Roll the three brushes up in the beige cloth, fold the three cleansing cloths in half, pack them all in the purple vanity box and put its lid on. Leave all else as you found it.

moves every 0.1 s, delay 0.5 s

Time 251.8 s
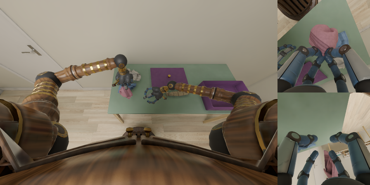C563 R521715348431572495436435460055t500462678i537500677m500536678r463500677e643617295 L472675358500600500401500484003t500515675i513496674m499492671r490504673e374608323 E500562

R491495497491509508500t500507498i491500497m500490497r509500497 L499495499
R491495497492508508500t500501500i500500501m500499500r500501500 L499495499
R490495498491506508500t500503500i496500499m500496499r504500499 L499495499
R490496498489504508500t500498501i503500502m500504502r497500502 L500495499
R490497498488503508500t500501500i499500500m500499500r501500500e486516497 L499496500
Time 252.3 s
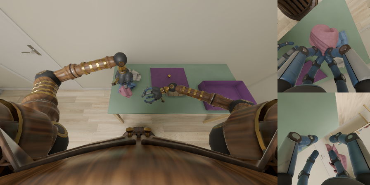C563 R515710347419559496442420484053t500463678i536500678m500536678r464500678e642625286 L472671358500600500401500484003t500515675i513496674m499492671r490504673e374607324 E500562

R489497499488503509500t500504499i493500498m500493498r506500498e486516498 L499496500
R488497499487503509500t500499500i501500500m500501500r499500500 L499495499
R487497498487503509500t500503499i495500498m500495498r505500499 L500495498
R487497497487503509500t500499501i503500502m500504502r497500502 L500495498
R487497498487503509500t500501500i498500500m500499500r501500500 L500495498
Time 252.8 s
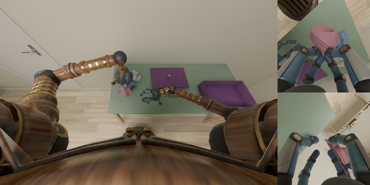C563 R510707346411546498454411507045t500467678i532500677m500531677r468500677e639634278 L472669358500600500401500484003t500515675i513496674m499492671r490504673e374606325 E500562

R488498499488504508500t500506497i490500496m500491496r508500496 L499495499
R488498498488504508500t500499501i502500501m500502501r498500501 L499496499
R488498497488503509500t500502499i497500499m500497499r503500499e483513498 L500496499
R489498498488503509500t500496503i505500504m500505504r495500504 L500496499
R490498498489503508500t500499501i500500501m500501501r499500501 L500496499
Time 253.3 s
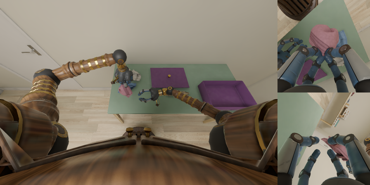C563 R503705345404529494471410532040t500469677i529500677m500528677r471500677e631643275 L472667358500600500401500484003t500515675i513496674m499492671r490504673e374605325 E500562

R491499498490502507500t500505498i492500497m500492497r507500497 L500497499
R493499498490502506500t500503501i500500501m500500501r501500501 L500497499
R494499499491503506500t500503499i495500498m500495498r504500498e485512492 L500497499
R496499499492502506500t500498502i504500503m500504503r496500503e485512491
R497499498494501505500t500502499i497500499m500498499r502500499e489508495
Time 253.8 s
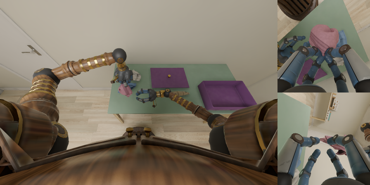C563 R497704345401512495488417554037t500470677i527500677m500527677r472500677e623651272 L472665358500600500401500484003t500515675i513496674m499492671r490504673e374604325 E500562

R499499499496501502500t500507497i490500496m500490496r510500496
Rt500501500i499500500m500499500r501500500
R500499499i506500502m500505502r496500502
Rt500496503r493500504
Ri505500502m500505502
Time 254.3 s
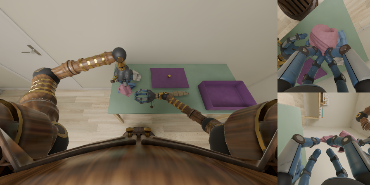C563 R493703345400499499500427568033t500472678i524500677m500524677r474500677e615657268 L472663359500600500401500484003t500515675i513496674m499492671r490504673e374603326 E500562

hold
hold
hold
R500500499
hold
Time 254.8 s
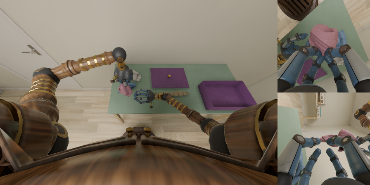C563 R493703345400497500502430571033t500473678i526500678m500526678r474500678e614657268 L472663359500600500401500484003t500515675i513496674m499492671r490504673e374603326 E500562

hold
hold
hold
hold
hold
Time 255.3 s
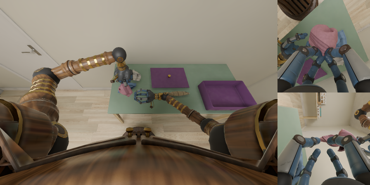C563 R493703345400497500502429571036t500472679i528500679m500527679r472500679e614657268 L472663359500600500401500484003t500515675i513496674m499492671r490504673e374603326 E500562

hold
hold
hold
hold
hold
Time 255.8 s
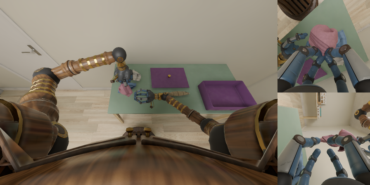C563 R493703345400497500502429571036t500472679i528500679m500527679r472500679e614657268 L472663359500600500401500484003t500515675i513496674m499492671r490504673e374603326 E500562

hold
hold
hold
hold
hold
hold
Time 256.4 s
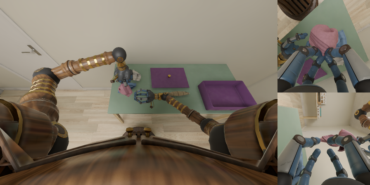C563 R493703345400497500502429571036t500472679i528500679m500527679r472500679e614657268 L472663359500600500401500484003t500515675i513496674m499492671r490504673e374603326 E500562

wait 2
R499500499t500498500i502500500m500502500r498500500
R498501499
R496502499t500497500i503500500m500503500r497500500
R495502500
R493502500t500497500i503500500m500504500r497500500
R493503500m500502500
R493503500t500496500i504500500m500504500r496500500
R493501500
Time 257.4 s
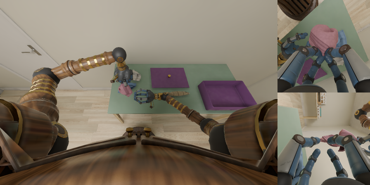C563 R492703345400497500502429571038t500471679i529500679m500529679r471500679e614658268 L472663359500600500401500484003t500515675i513496674m499492671r490504673e374603326 E500562

R491499500
R490499500
R488499499
R487499499t500501500r501500500e493502506
R487499499m500499500e493501506
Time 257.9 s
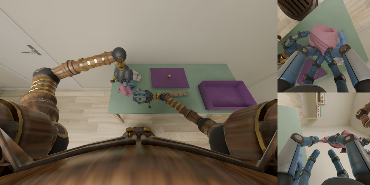C563 R489705346400497499502429571046t500467679i532500679m500532679r467500679e611659269 L472663359500600500401500484003t500515675i513496674m499492671r490504673e374603326 E500562

R487499498i499500500e492502505
R488498498e492503503
R489498498e493503503
R492499499e494502503
R495499499e496501503
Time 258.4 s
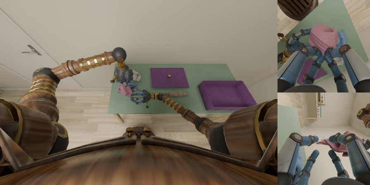C563 R483705346400497499502429571050t500465679i535500679m500535679r465500679e608660270 L472663359500600500401500484003t500515675i513496674m499492671r490504673e374603326 E500562

Re498500502
hold
hold
hold
hold
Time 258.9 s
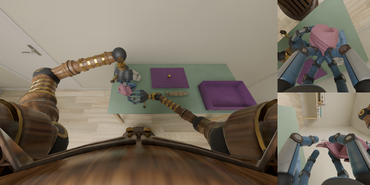C563 R477705346400497499502429571048t500466679i534500679m500534679r466500679e605662272 L472664359500600500401500484003t500515675i513496674m499492671r490504673e374603326 E500562

hold
R500498499t500501500i499500500r501500500
R500497499t500505498i494500498m500494498r506500498
R500496498t500503500i498500500m500498500r503500500
R500496498t500505500i495500500m500496500r505500500
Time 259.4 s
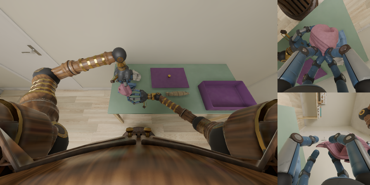C563 R476705346400497500502429571048t500466679i534500679m500534679r466500679e604662272 L472664359500600500401500484003t500515675i513496674m499492671r490504673e374604326 E500562

R500496499m500497501r503500501
R500496499t500505500i495500500r505500500
R500496499t500505500i495500500m500496500r505500500
R500496499t500505500i495500500m500495500r505500500
R500496499t500505500i495500500m500495500r505500500
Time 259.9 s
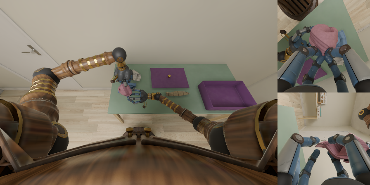C563 R476704346400497500502429571042t500470678i531500678m500531678r470500678e605661272 L472664359500600500401500484003t500515675i513496674m499492671r490504673e374604326 E500562

R500496499t500505500i495500500m500495500r505500500
R500496498t500505500i495500500m500495500r506500500
R500496498t500505500i495500500m500495500r506500500
Rt500505500i495500500m500495500r506500500
Rt500505500i494500500m500495500r506500500
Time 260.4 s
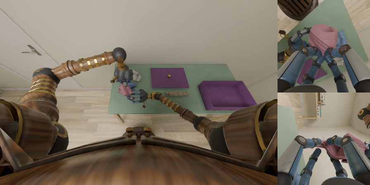C563 R476702346400497500502429571029t500477679i524500679m500525679r476500679e606661272 L472664359500600500401500484003t500515675i513496674m499492671r490504673e374604326 E500562

Rt500505500i494500500m500494500r506500500
Rt500505500i494500500m500494500r507500500
R500499499t500506499i493500499m500494499r507500499
Rt500506500i492500499m500493499r509500501
Rt500507499i490501499m501492498r509500499
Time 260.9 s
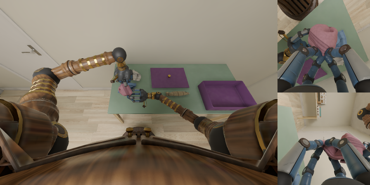C563 R476701346400497500502429571014t500485679i517500679m500518679r484500680e606661271 L472664359500600500401500484003t500515675i513496674m499492671r490504673e374604326 E500562

Rt500508500i492501500m501491498r510499498
Rt500509499i496501497m502488499
Rt500510496i485501494m502486495r513498494
Rt500518490i472501487m502475485r527498486
Rt500526484i460501478m501465474r538498476
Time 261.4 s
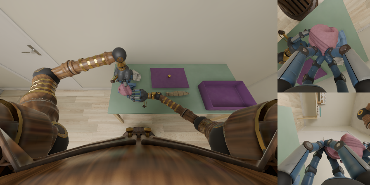C563 R476701346400497500502429571006t500490681i513499682m498515681r489501683e606661271 L472664359500600500401500484003t500515675i513496674m499492671r490504673e374604326 E500562

Rt500528482i457501473m502462471r541498473
Rt500527483
hold
hold
hold
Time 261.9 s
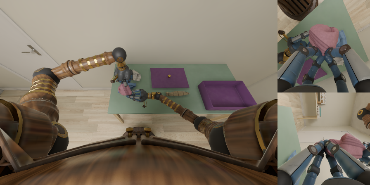C563 R476701346400497500502429571003t500492682i512499684m499514684r491502683e606661271 L472664359500600500401500484003t500515675i513496674m499492671r490504673e374604326 E500562

R502498499
R505497499500500499500
R508496499500500498500e510494504
R511495499501500498500e513492504
R514494500501500498500
R516493500500500498500
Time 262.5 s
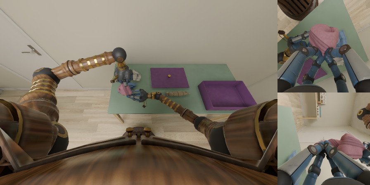C563 R476701346400497500502429571002t500494682i510501684m498515683r492504683e606661271 L472664359500600500401500484003t500515675i513496674m499492671r490504673e374604326 E500562

R517491499500500497500
R518490499500500497500
R518490500500500497500
R517490500500499497500
R516490501500499497500e517487506
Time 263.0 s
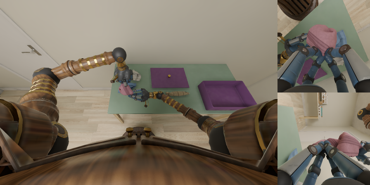C563 R481699346400500500500429570002t500494682i510501684m498515683r492504683e612658272 L472664359500600500401500484003t500515675i513496674m499492671r490504673e374604326 E500562

R515490501500500497500e517486507
R513488501501500495500e519482508
R513486502501500493500
R513484502500500491500
R514482503500500490500
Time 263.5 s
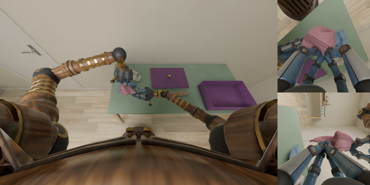C563 R490694346400506500495429571002t500494682i510501684m498515683r492504683e622652271 L472664359500600500401500484003t500515675i513496674m499492671r490504673e374604326 E500562

R514480503500500489500
R513479503500500489500
R513478504500500489500e523448532
R512478503500500489500e519443535
R510480503500500489500e514443534
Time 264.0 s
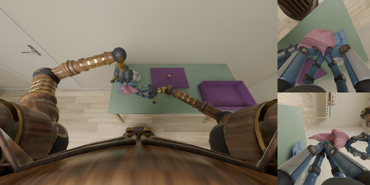C563 R498688348402518500487430571002t500494682i510501684m498515683r492504683e634640276 L472664359500600500401500484003t500515675i513496674m499492671r490504673e374604326 E500562

R509481502501500489500m501461472e509445532
R508483502501499490500e504448530
R506485502500499491500e499452528
R504490501500500492500e496459524
R502493500500500493500e494468520
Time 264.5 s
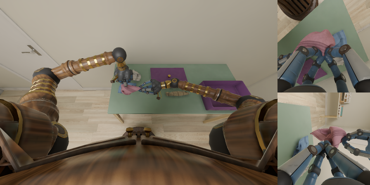C563 R505678350407538500473435571003t500493682i510501684m499515683r492504683e648613291 L472664359500600500401500484003t500515675i513496674m499492671r490504673e374604325 E500562

R501496499500500496500
hold
hold
hold
hold
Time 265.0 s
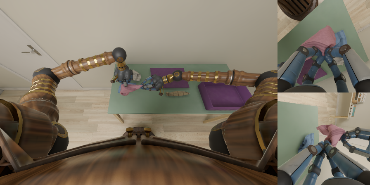C563 R510670352416554500461441570003t500494682i510501684m499516683r492504683e650584306 L472664358500600500401500484003t500515675i513496674m499492671r490504673e374603325 E500562

hold
hold
hold
hold
hold
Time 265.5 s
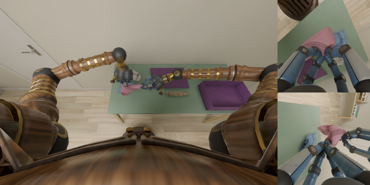C563 R510669352418557500459442570003t500494682i510501684m499516683r492504683e649579309 L472664358500600500401500484003t500515675i513496674m499492671r490504673e374603325 E500562

hold
hold
hold
hold
hold
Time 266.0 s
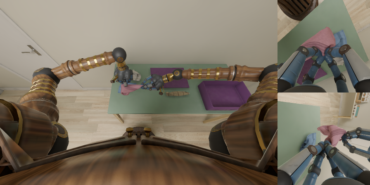C563 R510669352418557500459442570003t500494682i510501684m499516683r492504683e649580309 L472664358500600500401500484003t500515675i513496674m499492671r490504673e374603325 E500562

R500497499500500498500 Lt500490494i485504491m501509494r511496492
R499494499500500497500 Lt500501499i498504498m501496501r498496499
R499491500500500496500 Lt500511503i512504504m501482507r484496505
R499489500500500495500 Lt500509503i511504504m501484507r486497506
R499487499500500494500 Lt500513503i517504505m500481506r483498506
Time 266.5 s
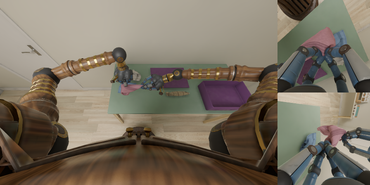C563 R510669352418557499459442570003t500494682i510501684m499516683r492504683e649580309 L472664358500600500401500484003t500515675i513496674m499492671r490504673e374603325 E500562

R499486499500500494500 Lt500513502i517501503m500484503r485500503
R498486500501500494500 Lt500512500i514500501m500486501r486500501
R498487500501500495500 Lt500507500i508500500r491500500
R499490500500500496500 Lm500496500
R500493499500500497500 Li501500500
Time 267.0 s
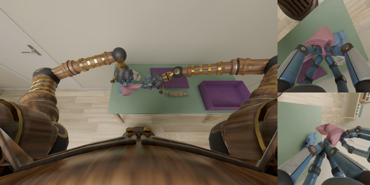C563 R510666352421562499456445571003t500494682i510501684m499516683r492504683e646569314 L472664358500600500401500484024t500523678i521499677m500480676r480500676e374603325 E500562

R500496499500500498500
hold
hold
hold
hold
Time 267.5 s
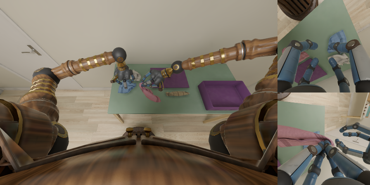C563 R510660353428569500451449570003t500493682i510501684m499516683r492504683e639549322 L472664358500600500401500484056t500538679i538500679m500462679r463500679e374603325 E500562

R500497498500500498500 L495499499500499497500t500501500m500499500r499500500
R500495498500500495500 L491499499500498495500t500502500i502500500m500497500r497500500e485503486
R499492499500500493500 L485500498500497493500t500503500i503500500m500497500r496500500e480505479
R498489499500500492500 L480501498500497492500r498500500
R499487499500500491500 L478501498500496490500t500503500i504500500m500497500r497500500
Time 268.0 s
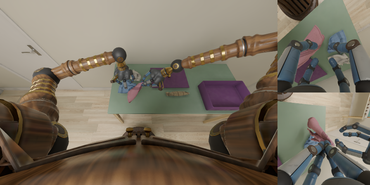C563 R510659353429571500450450570003t500493682i510501684m499516683r492504683e637546323 L472664358500600500401500484056t500538679i538500679m500462679r462500679e374603325 E500562

R500487499500500491500 L479501498500496490500i502500500
R501489499500500491500 L483502497499496490500t500504500i504500500m500496500r496500500
R501491499501500492500e476474503 L489502497499496490500t500502500i502500500m500498500r498500500
R501493500501500494500e483484502 L494504498498496489500t500502500i503500500m500497500r497500500
R502495499500500495500e488490501 L497506497497495488500t500502500i502500500
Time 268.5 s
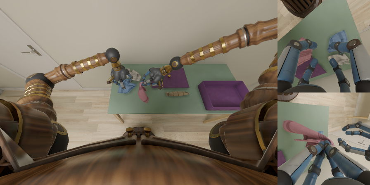C563 R511657353436577500446455571003t500493682i510501684m499516683r492504683e628531327 L467664358510600500402509480061t500541679i540500679m500460679r459500679e365606316 E500562

R502495499500500496500e491493501 L499509496497495487500m500498500r498500500
R501496499500500496500 L499512496496495486500t500502500i502500500m500498500r498500500
R501496499500500496500 L498515496496495485500
R501496498500499496500e496498501 L498517496496495485500t500501500i502500500m500498500r498500500
R501496498500500496500e499500501 L499519496496494485500t500501500r499500500
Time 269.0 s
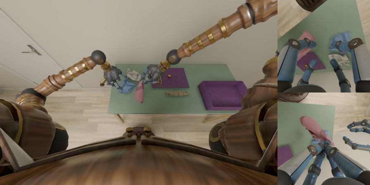C563 R512652353448585501440463570003t500493682i510501684m499516683r492504683e613513329 L460665358529596499408528472069t500544679i544500679m500456679r456500679e356615298 E500562

R502497499500500497500e497499501 L500520497496494485500t500501500r499500500
R502497499500500497500e496499501 L500521497496494485500t500501500i501500500m500499500r499500500
R501497499500500497500e497500501 L499521497496494485500t500502500i501500500m500499500r498500500
R501498499500500497500e498502502 L500520497496494485500t500501500
R501498499500500497500e500503502 L500520497496495485500t500502500i502500500m500498500
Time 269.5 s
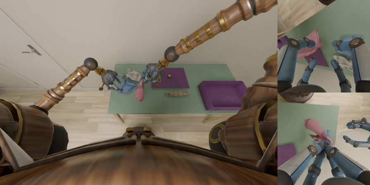C563 R512650353455589500437468570003t500493682i510501684m499516683r492504683e608507329 L459672356554584496421548461074t500547679i547500679m500453679r453500679e356629279 E500562

R501498499500500498500e501503502 L501519497496495486500t500501500
R501499498500500498500e500504502 L501517498496495486500
Re501504502 L503517498496496486500
L504517498496498486500
L506517498495498486500
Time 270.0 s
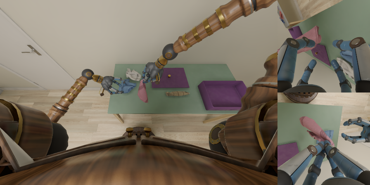C563 R513648353460592500435472570003t500493682i510501684m499516683r492504683e605505329 L460683355576565498443565449078t500549679i548500679m500452679r451500679e364644261 E500562

R501500499 L508517498495498486500
L510517497495499486500
L510516497495499487500
L510514497495499488500e519509508
L509512497496499488500e517507509
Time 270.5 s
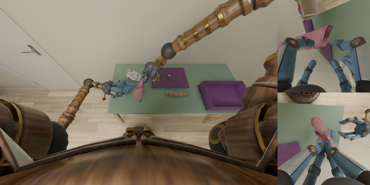C563 R513648353463593500434474571003t500493682i510501684m499516683r492504683e605505329 L461692355591541500467573440080t500550679i550500679m500450679r451500679e375654253 E500562

L506509498497499490500
L504505498497499492500
L503502499498499495500
hold
hold
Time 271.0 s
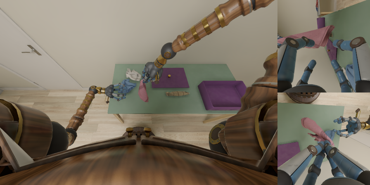C563 R513648353463593500434474571003t500493682i510501684m499516683r492504683e604505329 L466701354599516500488573432080t500550679i550500679m500450679r451500679e388662253 E500562

hold
hold
hold
hold
L500499498
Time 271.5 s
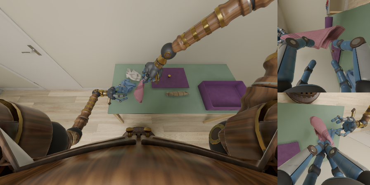C563 R513648353463593500434474571003t500493682i510501684m499516683r492504683e604505329 L468703354600503501499571429080t500550679i550500679m500450679r451500679e393664255 E500562

hold
hold
hold
hold
hold
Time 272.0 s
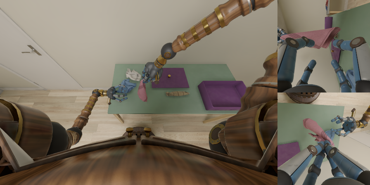C563 R513648353463593500434474571003t500493682i510501684m499516683r492504683e604505329 L468703354600503501498571429080t500550679i550500679m500450679r451500679e393664255 E500562

hold
hold
hold
hold
hold
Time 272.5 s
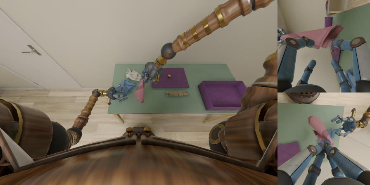C563 R513648353463593500434474571003t500493682i510501684m499516683r492504683e604505329 L467703353600503501498571429080t500550679i550500679m500450679r451500679e393664255 E500562

hold
hold
hold
hold
hold
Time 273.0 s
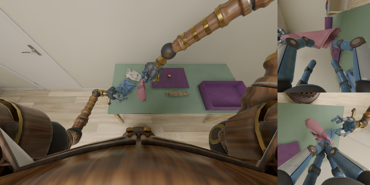C563 R513648353463593500434474571003t500493682i510501684m499516683r492504683e604505329 L467703353600503501498571429080t500550679i550500679m500450679r451500679e393664255 E500562

hold
hold
hold
hold
hold
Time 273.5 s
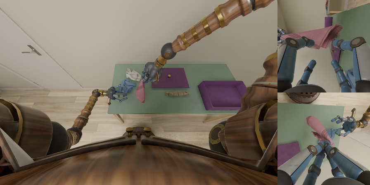C563 R513648353463593500434474571003t500493682i510501684m499516683r492504683e604505329 L467703353600503501498571429080t500550679i550500679m500450679r451500679e393664255 E500562

hold
hold
hold
hold
hold
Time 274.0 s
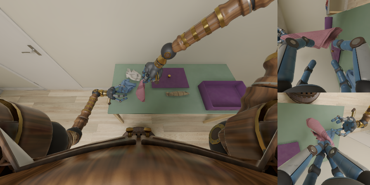C563 R513648353463593500434474571003t500493682i510501684m499516683r492504683e604505329 L467703353600503501498571429080t500550679i550500679m500450679r451500679e393664255 E500562

hold
hold
hold
hold
hold
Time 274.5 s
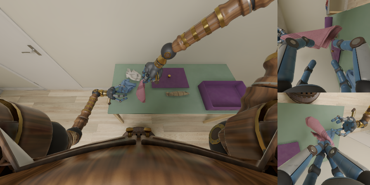C563 R513648353463593500434474571003t500493682i510501684m499516683r492504683e604505329 L467703353600503501498571429080t500550679i550500679m500450679r451500679e393664255 E500562

hold
hold
hold
hold
hold
